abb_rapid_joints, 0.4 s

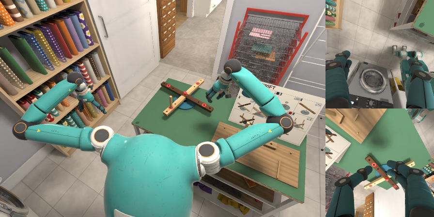R joints 109 88 -45 111 -67 102 118, 452 -257 268, 13 16 -98, -48 87 8, 32, tips 0 -25 145, 12 24 146, -12 24 146. L joints 123 129 -75 127 -64 102 -61, 301 428 210, 0 0 -100, 0 -100 0, 126, tips 0 75 145, 12 -74 147, -12 -74 147. Torso joints 384. Base. Camera -248 -149 955, 64 17 -75, 21 -98 -5
T_ROB_R: MoveAbsJ [108.6,88.1,-45.1,110.8,-67.2,102.2,117.6], vmax, fine, tool0;
T_ROB_R: g_MoveTo 32.3;
T_ROB_R: Set_thumb [0.0,-25.2,144.8];
T_ROB_R: Set_index [11.5,24.0,146.4];
T_ROB_R: Set_middle [-11.5,24.3,146.3];
T_ROB_L: MoveAbsJ [122.6,129.0,-74.9,127.4,-64.1,101.8,-61.4], vmax, fine, tool0;
T_ROB_L: g_MoveTo 126.1;
T_ROB_L: Set_thumb [0.0,75.1,145.4];
T_ROB_L: Set_index [11.5,-74.1,146.5];
T_ROB_L: Set_middle [-11.5,-74.1,146.5];
Set_torso [384.2];
Set_base [0.0,0.0,0.0];

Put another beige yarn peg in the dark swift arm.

T_ROB_R: MoveAbsJ [100.4,104.7,-42.6,108.4,-63.4,100.7,98.9], vmax, fine, tool0;
T_ROB_R: g_MoveTo 32.4;
T_ROB_R: Set_thumb [0.0,-24.5,144.7];
T_ROB_R: Set_index [11.5,24.7,146.3];
T_ROB_R: Set_middle [-11.5,24.9,146.2];
T_ROB_L: MoveAbsJ [122.6,129.0,-74.9,127.5,-64.1,101.9,-61.3], vmax, fine, tool0;
